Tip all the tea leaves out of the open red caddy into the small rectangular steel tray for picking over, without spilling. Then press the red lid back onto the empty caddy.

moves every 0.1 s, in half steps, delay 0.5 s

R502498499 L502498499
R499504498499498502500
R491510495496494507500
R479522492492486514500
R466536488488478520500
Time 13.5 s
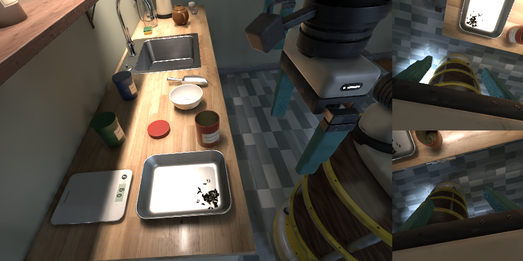C547 R550564396500600500496500600110e637505386 L536567305500600500495500600110e621508285

R452548485482472526500
R443556482479468531500
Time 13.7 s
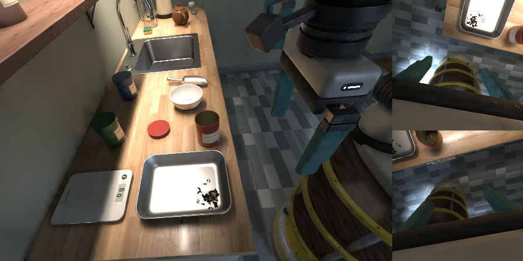C547 R550564395500600500496500600110e637505386 L536567305500600500495500600110e621508285

R441560481478466535500
R439560479477464537500
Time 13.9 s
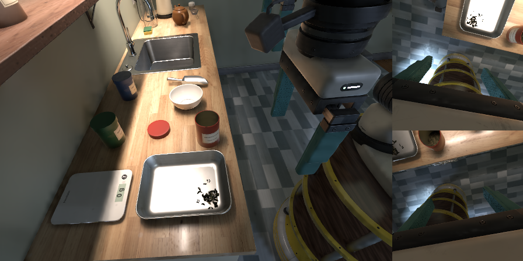C547 R548566395497600498492502600110e638505386 L536567305500600500495500600110e621508285

R442558477478464535500
R442558477478466535500
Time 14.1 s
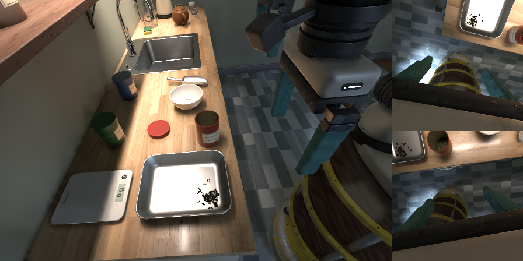C547 R543571393489599492482506598110e639505386 L536567305500600500495500600110e621508285

R441558479477466537500
R443558480477464537500
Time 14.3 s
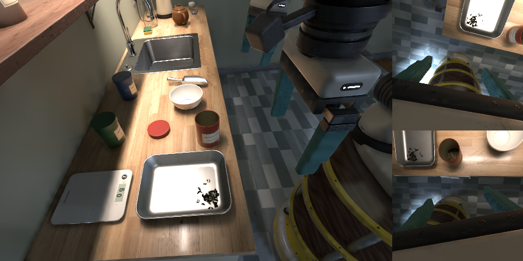C547 R535579391477595479465512593110e637505387 L536567305500600500495500600110e621508285

R443556480478464535500
R444556478478466535500
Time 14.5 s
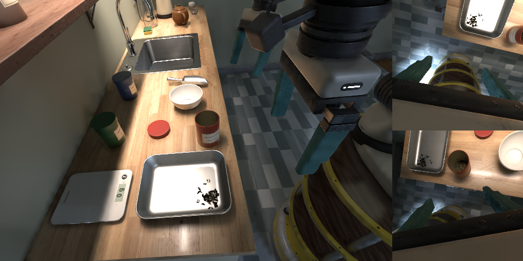C547 R528586388469589467451515586110e633506389 L536567305500600500495500600110e621508285

R450552480478468533500
R457544482481470532500
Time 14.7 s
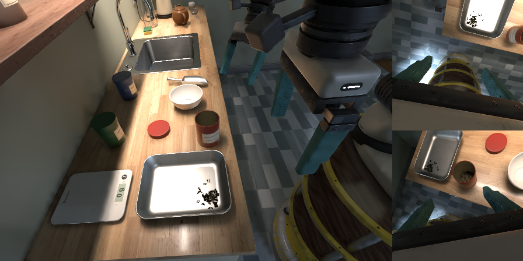C547 R523591386464583458441515580110e630507390 L536567305500600500495500600110e621508285

R469534485485478525500
R482520491489486516500
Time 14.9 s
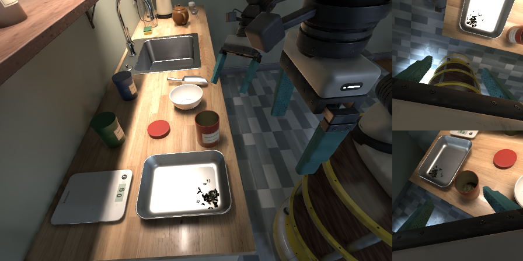C547 R517598384460574446429512570110e623509393 L536567305500600500495500600110e621508285

R491508493493492509500
hold
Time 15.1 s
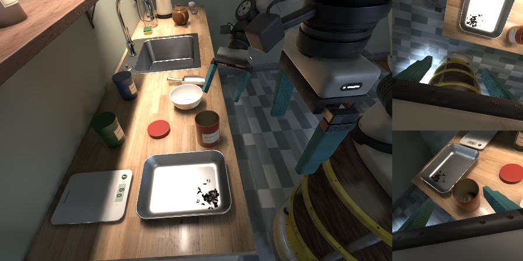C547 R511604382459564435420508559110e613514398 L535567305500600500495500600110e621508285

L502500499
R502498499
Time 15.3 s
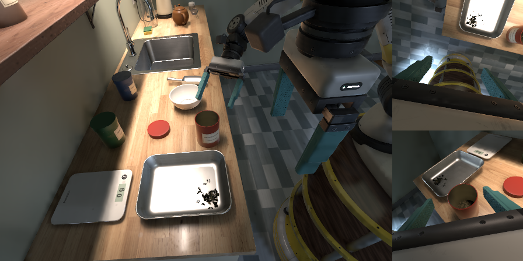C547 R506609381460555427413503549110e604521404 L535567305500600500495500600110e621508285

hold
hold
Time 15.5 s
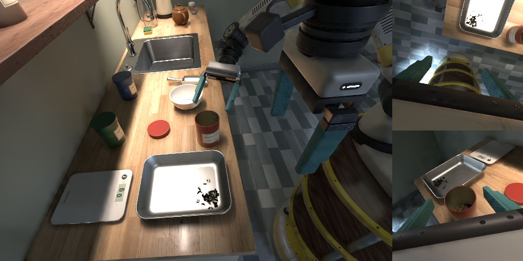C547 R504611380461550423411500545110e599526408 L536567305500600500495500600110e621508285

hold
R503498497
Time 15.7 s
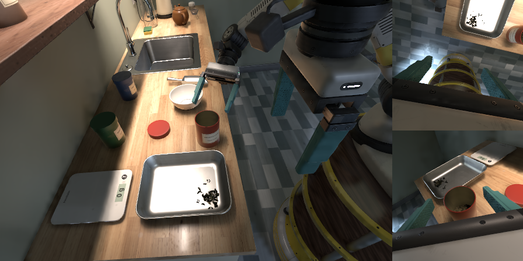C547 R504611380461550422411500545110e599526408 L536567305500600500495500600110e621508285

R504496495
hold
R502498499
hold
R502502499
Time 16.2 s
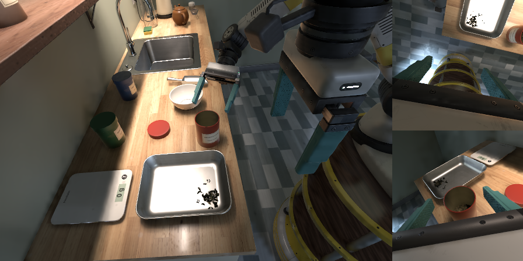C547 R504611380461550422411500545110e599526408 L535567305500600500495500600110e621508285

R500518492
R495538482
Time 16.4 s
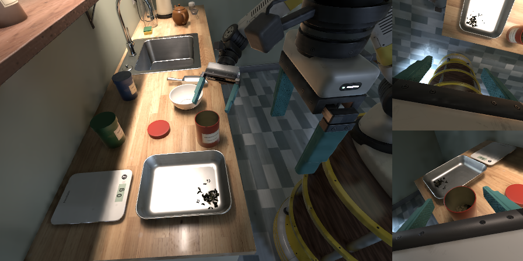C547 R504611379461550422411500545110e599526408 L535567305500600500495500600110e621508285

R491562473
R490574468
R490572470
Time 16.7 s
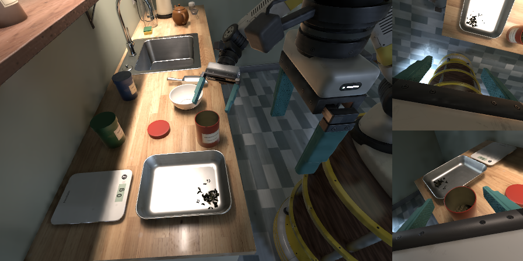C547 R504611379461550422411500545110e599526408 L535567305500600500495500600110e621508285

R491560474
R494540484
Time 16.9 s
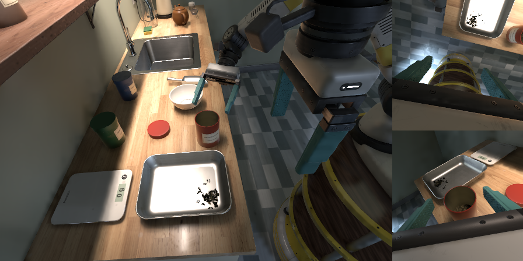C547 R504612379461550422411500545110e598526408 L536567305500600500495500600110e621508285

R498522491
R501508496
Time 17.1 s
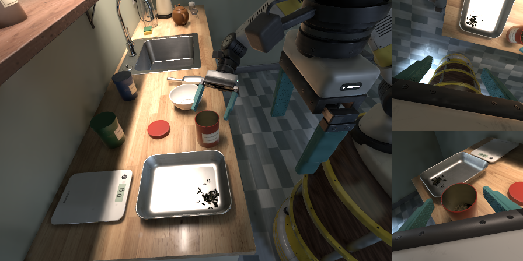C547 R502621375461550422411500545110e593531410 L535567305500600500495500600110e621508285

hold
hold
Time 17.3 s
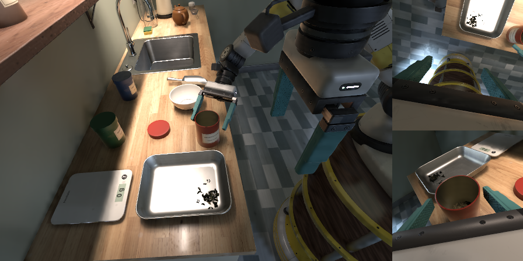C547 R501627373461549422411500545110e591533410 L535567305500600500495500600110e621508285

R502498499502500501460
R502498499500500500460
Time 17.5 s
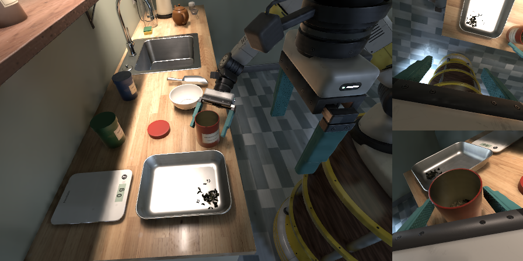C547 R500633371461549422411500545110e588536411 L535567305500600500495500600110e621508285

R502498499500500500460
hold
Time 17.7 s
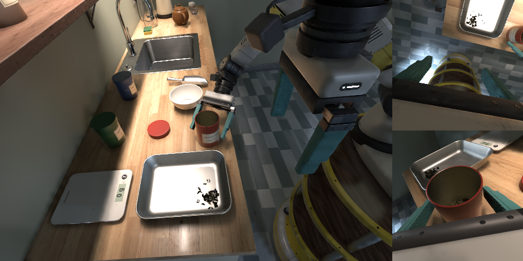C547 R500634370461550422411500545110e587537411 L536567305500600500495500600110e621508285

R502498499500500500460
R502498499500500500460
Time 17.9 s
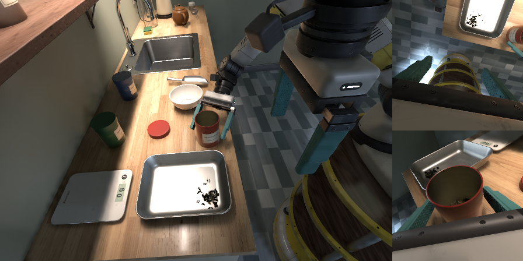C547 R500634370461550422411500545110e587537411 L536567305500600500495500600110e621508285

R502498499500500500490
R502498499500500500490
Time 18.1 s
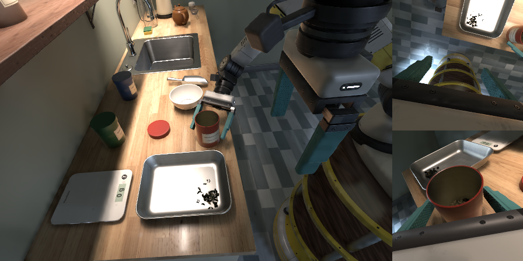C547 R500634370461550423411500545109e587537411 L535567305500600500495500600110e621508285

R502498499500500500490
hold
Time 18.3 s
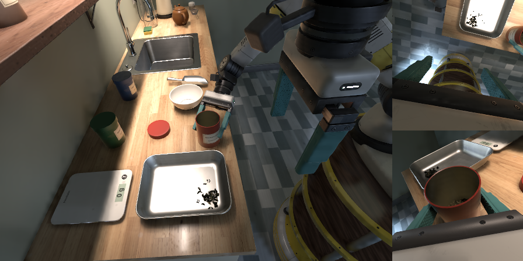C547 R500634370461550423411500545085e587537411 L535567305500600500495500600110e621508285

hold
hold
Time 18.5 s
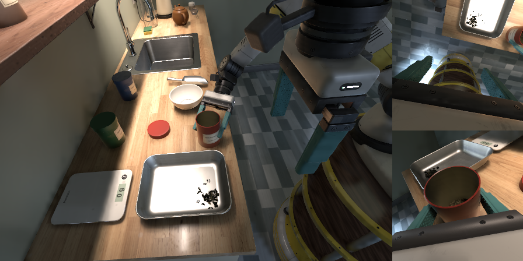C547 R500634370461550423411500545085e587537411 L535567305500600500495500600110e621508285

hold
R502488499
R502476499
R501458498
R500444494
R500438479495502495500
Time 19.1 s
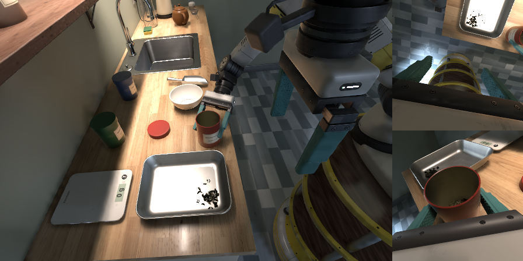C547 R500634370461550423411500545085e587537411 L535567305500600500495500600110e621508285

R494440461491506489500
R487454434483512481500
